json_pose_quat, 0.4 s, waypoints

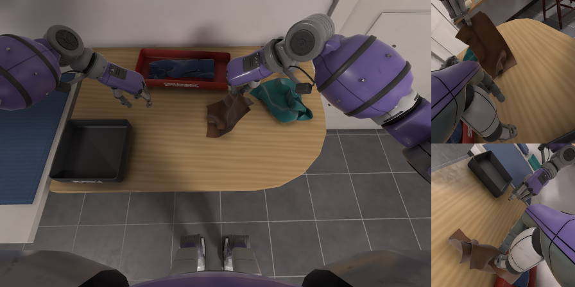R 447 -64 181, 26 0 -97, -2 100 -1, 0, tips 14 38 124, 16 54 125, 7 45 63, -10 43 56. L 452 231 112, -1 0 -100, -1 100 0, 26, tips 15 -18 125, 15 -75 125, 6 -43 74, -10 -40 66. Base. Head 0 66. Camera 89 0 640, 41 0 -91, 0 -100 0
{"right": {"position": [0.447, -0.064, 0.181], "rotation": [0.132, -0.013, 0.991, -0.001], "gripper": 0.000, "thumb": [0.014, 0.038, 0.124], "index": [0.016, 0.054, 0.125], "middle": [0.007, 0.045, 0.063], "ring": [-0.010, 0.043, 0.056]}, "left": {"position": [0.452, 0.231, 0.112], "rotation": [0.003, 0.003, -1.000, -0.001], "gripper": 0.026, "thumb": [0.015, -0.018, 0.125], "index": [0.015, -0.075, 0.125], "middle": [0.006, -0.043, 0.074], "ring": [-0.010, -0.040, 0.066]}, "base": [0.000, 0.000, 0.000], "head": [-0.001, 1.153]}

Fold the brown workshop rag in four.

{"right": {"position": [0.415, -0.080, 0.228], "rotation": [0.131, -0.003, 0.991, 0.000], "thumb": [0.016, 0.052, 0.119], "index": [0.018, 0.041, 0.120]}, "left": {"thumb": [0.015, -0.018, 0.124], "ring": [-0.010, -0.040, 0.065]}, "head": [-0.001, 1.150]}
